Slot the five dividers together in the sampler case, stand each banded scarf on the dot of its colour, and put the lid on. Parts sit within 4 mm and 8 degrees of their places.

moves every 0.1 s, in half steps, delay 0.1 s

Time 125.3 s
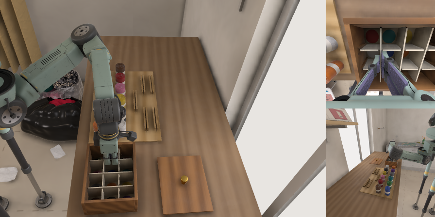C546 R472705382500600500511500401002e443644467

R500500500500500500510
hold
hold
hold
hold
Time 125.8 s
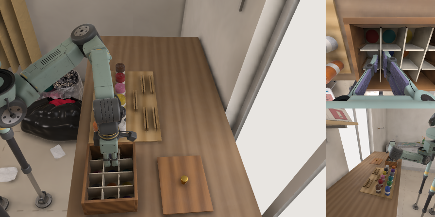C546 R472705382500600500511500401016e443644467

hold
R500498500
R500490500
R499472502500500500540
R500444503500500500540
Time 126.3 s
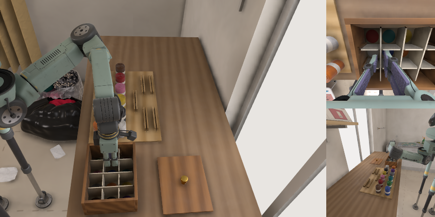C546 R472703382500600500510500401017e442643467

R501430511500504500540
R500440528500514500537
R501460543500524500500
R500482547500532500500
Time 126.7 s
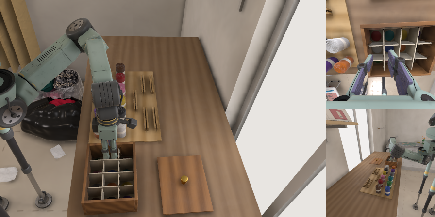C546 R472691386500600500504500400044e439640469

R501494545500538500500
R501500545500540500500
R501502543502538501500
R500502544503538500500
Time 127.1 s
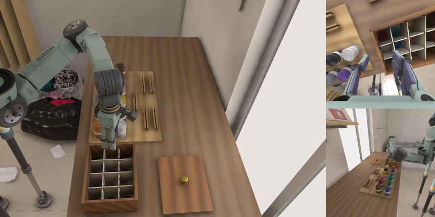C546 R472690397500600499474499403060e433646476

R501500543501538498500e471508523
R501500543500536500500e464496522
R501500545500538500500e464500522
R501500545500538500500e465502520
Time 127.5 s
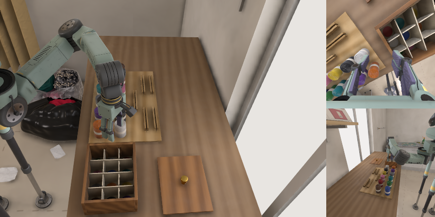C546 R473690406500600500449500414060e426648481

R501500543500538500500e465496517
R501500543502538501500e468498517
R501500543502538501500e466496516
R500500544500538500500e464498515
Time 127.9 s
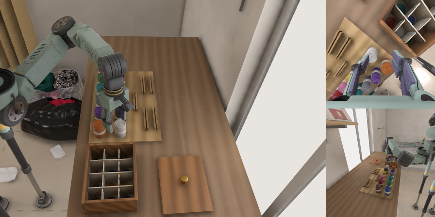C546 R473690415500600500427500432060e419647485

R500500544500538500500e464500515
R501500543501538498500e466496513
R501500543501538498500e468496510
R501500545500538500500e468500510
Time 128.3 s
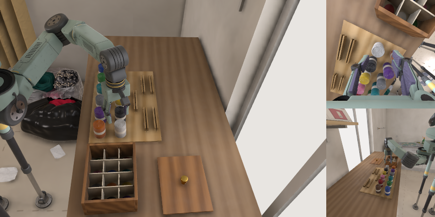C546 R473690424500600500411500455060e412647488

R501500545500538500500e467496509
R501500545500538500500e468494507
R500502544502534501500e474504510
R500510550502528501500e473512511
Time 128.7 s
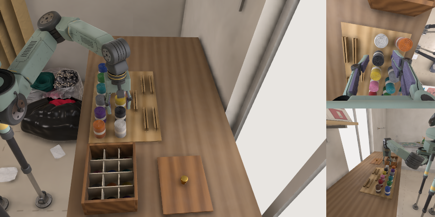C546 R473690434500600500402500480060e405647490

R501514545501520498500e470504509
R501518527e476492504
R500516510e487490500
Re494490498
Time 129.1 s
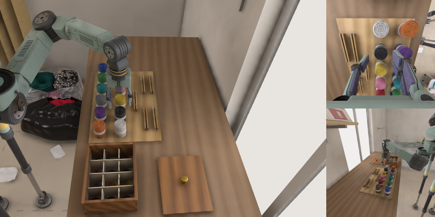C546 R473693440500600500401500489060e400647491

R500502500500500500500
hold
hold
R500512500
R500522500
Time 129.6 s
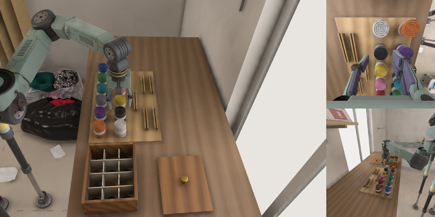C546 R473694440500600500401500489060e400647491

R500532500
R500532500
R500524500
R502514501500500500478
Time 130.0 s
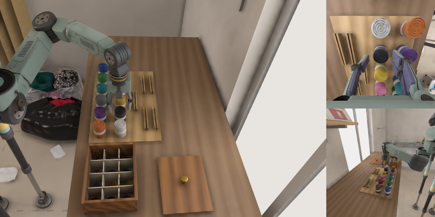C546 R473700440500600500401500489060e400650492

R500508500
hold
R500502500
hold
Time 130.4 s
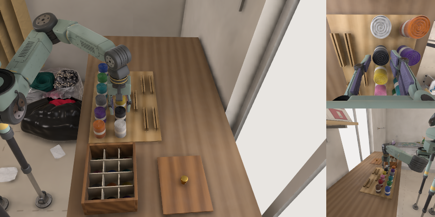C546 R473702440500600500401500489047e400650492

hold
hold
R500500500500500500493
R500500500500500500504
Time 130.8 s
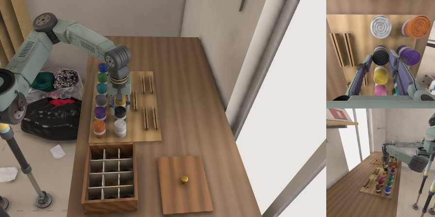C546 R473702440500600500401500489043e400650492

hold
hold
R500488500
R500470500
R500442500
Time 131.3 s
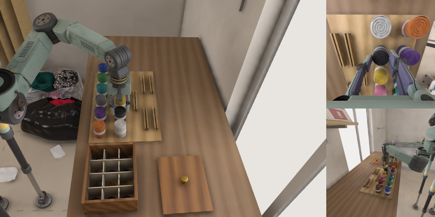C546 R474701440500600500401500489043e400650492

R501418498
R502408486
R501410470
R501430446
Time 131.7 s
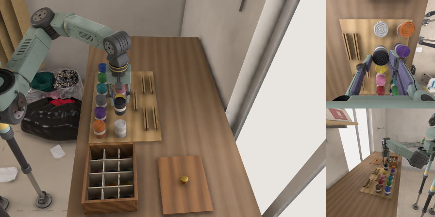C546 R474683438500600500401500489043e402640488

R501452423
R504476402
R504492392
R504500386e580492463
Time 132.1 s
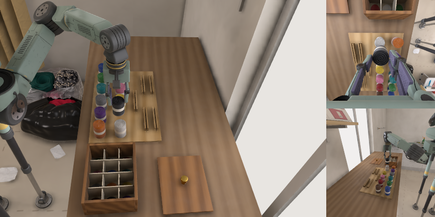C546 R474674421500600501401500489043e412632481

R503502383e585498457
R504502386e589504452
R504500389e587504445
R505500387e582498436
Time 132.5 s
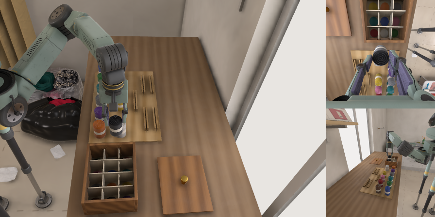C546 R475675397500600501401500489043e431632471

R505500387e586508428
R502498385e579504420
R502500388e576510415
R504500389e571512408
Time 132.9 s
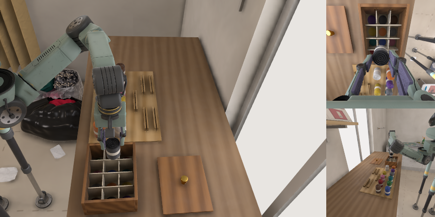C546 R475675373500600501401500489043e448633454

R504502394e556506414
R502512416
R500522438
R501526467
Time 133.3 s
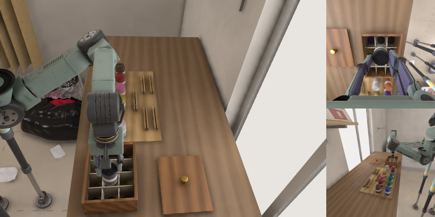C546 R476676353500600501401500489043e457633438

R502524488
hold
R500504500
hold
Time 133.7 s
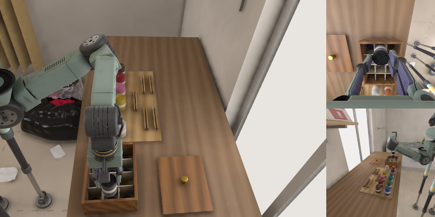C546 R476680350500600500401500489043e458635437

hold
R502506501
R503516503
R502530501
R500542503
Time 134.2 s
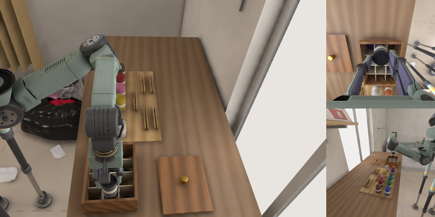C546 R476682350500600500401500489043e458635438

R500550500
R500550500
R500546500
R500540500
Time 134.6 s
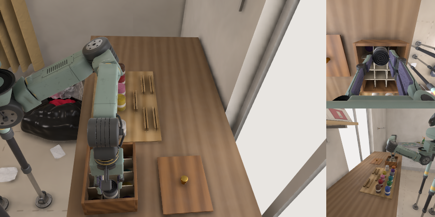C546 R476693350500600500401500489043e460640439

R500532500
R498526499
R500518500
R500510500500500500510
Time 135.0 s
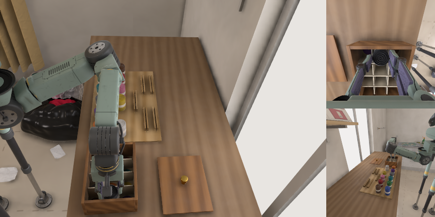C546 R476699350500600500401500489043e461643439

R500504500500500500507
R500500500
hold
hold
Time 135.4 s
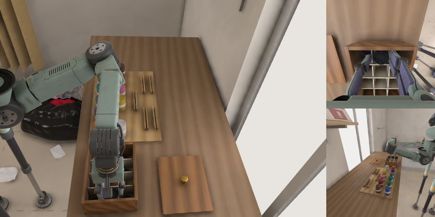C546 R476700350500600500401500489050e461643439

hold
R499486502500500500510
R497472503
R493456520
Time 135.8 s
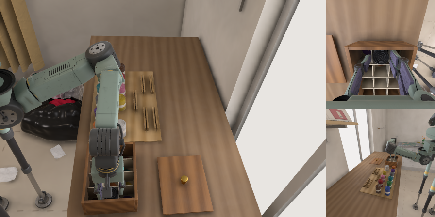C546 R476698350500600500401500489054e461642439

R487450544
R480464574
R472486596
R467498608
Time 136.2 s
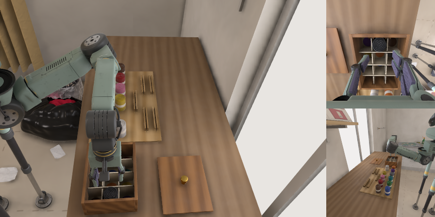C546 R473690362500600500401500489060e453640453

R466500610
R468502611
R468502611
R466502612
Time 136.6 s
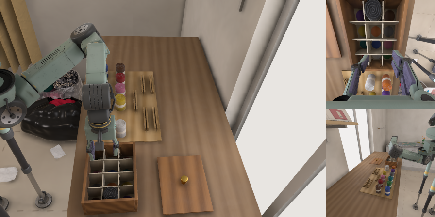C546 R466690385501600499401501489060e437644473

R466500612e398518576
R466500610e387508567
R468502604e383498553
R474508588e391492540
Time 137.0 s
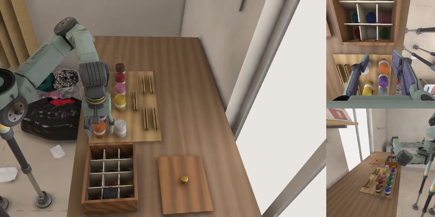C546 R459690408500600499401500489060e414647487

R481512567e420500524
R488516539
R496518517
R499514504
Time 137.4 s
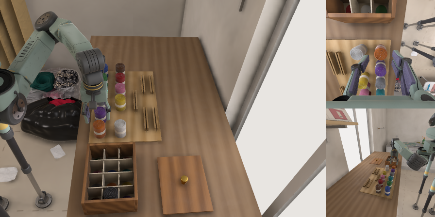C546 R456692420500600500401500489060e403649491

hold
hold
hold
R500510500
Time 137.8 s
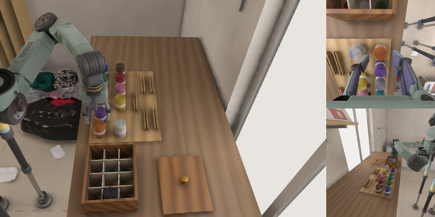C546 R455694420500600500401500489060e403649491

R502522501
R502530501
R502530501
R500524500
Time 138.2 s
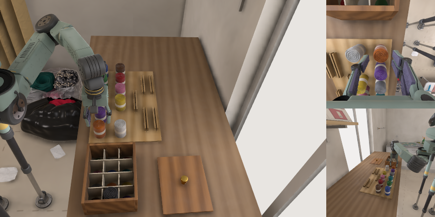C546 R456699420500600500401500489060e403652492

R500514500500500500478
R500508500
hold
hold
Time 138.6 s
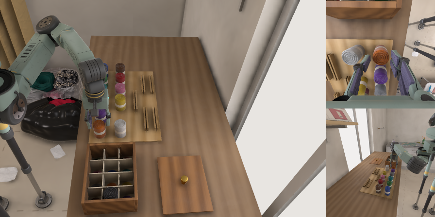C546 R456702420500600500401500489045e403653492

hold
R501488498
R501472498
R500448500500500500493
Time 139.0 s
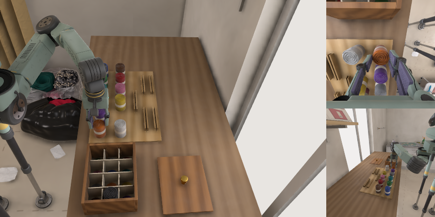C546 R456699420500600500401500489043e403652492

R498426499500500500504
R502414491
R508412478
R516428456
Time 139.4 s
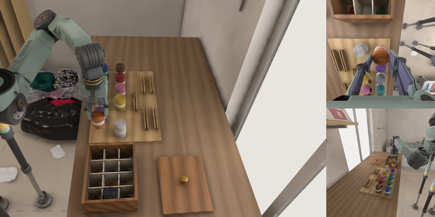C546 R456682418500600500401500489043e405643489

R522446435
R529470415
R532488402
R532498399e597484440
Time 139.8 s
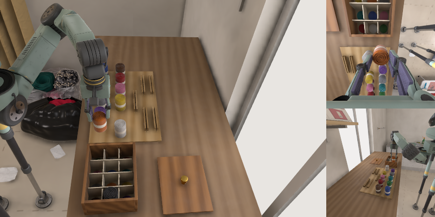C546 R462675402500600501401500489043e419632478

R533500398e603498435
R535502399e606514429
R535502399e592506423
R533502400e576498420
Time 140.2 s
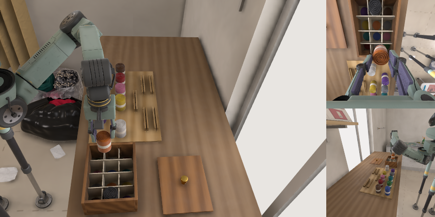C546 R469675380499600500401499489043e440633463

R532502405e575510419
R524514427e560522438
R519526448
R510528475
